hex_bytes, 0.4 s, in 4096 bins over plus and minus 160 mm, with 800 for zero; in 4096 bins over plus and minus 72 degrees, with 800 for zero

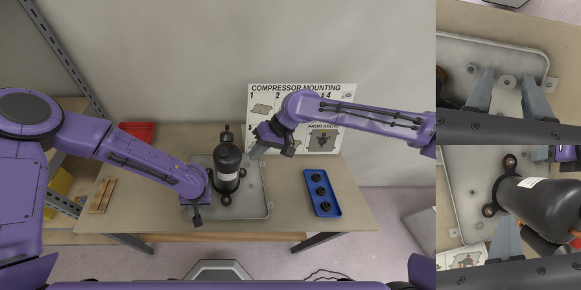R 115 481 335, -42 90 -7, -89 -43 -15, 0. L -72 648 230, 0 100 4, -100 0 0, 40. Base. Head 0 52. Camera 666, 0 79 62, 100 0 0

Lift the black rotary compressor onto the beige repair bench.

800800800800800800FF562F88148E91683D862FFD800800800800800
